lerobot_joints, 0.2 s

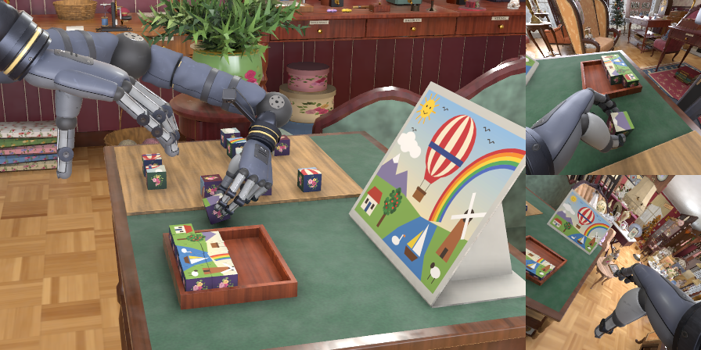R joints 77 60 -39 134 74 -92 47, 444 -195 313, 20 6 -98, 93 32 21, 96, tips 15 -12 123, 21 106 124, 4 106 125, -13 107 122, -28 104 102. L joints 77 53 -97 57 141 -90 -63, 485 339 39, -57 -19 -80, -33 95 0, 40, tips 15 -16 125, 24 -71 125, 7 -70 126, -10 -42 56, -22 -42 51. Torso joints 596. Camera 670 -951 578, -8 93 -35, 100 9 2
{"right_j1.pos": 76.7, "right_j2.pos": 60.0, "right_j3.pos": -39.1, "right_j4.pos": 134.4, "right_j5.pos": 74.3, "right_j6.pos": -91.6, "right_j7.pos": 46.9, "right_grip.pos": 100, "right_thumb_x.pos": 15.0, "right_thumb_y.pos": -12.1, "right_thumb_z.pos": 123.1, "right_index_x.pos": 21.1, "right_index_y.pos": 105.7, "right_index_z.pos": 124.2, "right_middle_x.pos": 4.0, "right_middle_y.pos": 106.3, "right_middle_z.pos": 125.3, "right_ring_x.pos": -12.5, "right_ring_y.pos": 106.7, "right_ring_z.pos": 121.6, "right_little_x.pos": -28.2, "right_little_y.pos": 104.4, "right_little_z.pos": 102.2, "left_j1.pos": 77.1, "left_j2.pos": 53.2, "left_j3.pos": -97.3, "left_j4.pos": 56.7, "left_j5.pos": 140.7, "left_j6.pos": -89.5, "left_j7.pos": -63.4, "left_grip.pos": 41, "left_thumb_x.pos": 14.5, "left_thumb_y.pos": -15.8, "left_thumb_z.pos": 124.5, "left_index_x.pos": 23.9, "left_index_y.pos": -70.5, "left_index_z.pos": 125.5, "left_middle_x.pos": 6.7, "left_middle_y.pos": -70.4, "left_middle_z.pos": 125.9, "left_ring_x.pos": -9.7, "left_ring_y.pos": -42.5, "left_ring_z.pos": 55.7, "left_little_x.pos": -22.0, "left_little_y.pos": -42.1, "left_little_z.pos": 50.5, "t1.pos": 596.1}

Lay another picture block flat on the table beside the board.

{"right_j1.pos": 76.7, "right_j2.pos": 60.0, "right_j3.pos": -39.1, "right_j4.pos": 134.4, "right_j5.pos": 74.3, "right_j6.pos": -91.6, "right_j7.pos": 46.9, "right_grip.pos": 100, "right_thumb_x.pos": 14.9, "right_thumb_y.pos": -12.0, "right_thumb_z.pos": 123.1, "right_index_x.pos": 21.1, "right_index_y.pos": 105.6, "right_index_z.pos": 124.3, "right_middle_x.pos": 3.9, "right_middle_y.pos": 106.3, "right_middle_z.pos": 125.3, "right_ring_x.pos": -12.6, "right_ring_y.pos": 106.7, "right_ring_z.pos": 121.6, "right_little_x.pos": -28.2, "right_little_y.pos": 104.3, "right_little_z.pos": 102.2, "left_j1.pos": 78.8, "left_j2.pos": 54.5, "left_j3.pos": -96.5, "left_j4.pos": 58.8, "left_j5.pos": 140.3, "left_j6.pos": -90.4, "left_j7.pos": -61.2, "left_grip.pos": 53, "left_thumb_x.pos": 14.6, "left_thumb_y.pos": -8.8, "left_thumb_z.pos": 124.5, "left_index_x.pos": 23.8, "left_index_y.pos": -79.7, "left_index_z.pos": 125.5, "left_middle_x.pos": 6.7, "left_middle_y.pos": -79.4, "left_middle_z.pos": 125.9, "left_ring_x.pos": -9.8, "left_ring_y.pos": -42.6, "left_ring_z.pos": 57.1, "left_little_x.pos": -21.8, "left_little_y.pos": -41.1, "left_little_z.pos": 52.5, "t1.pos": 596.2}
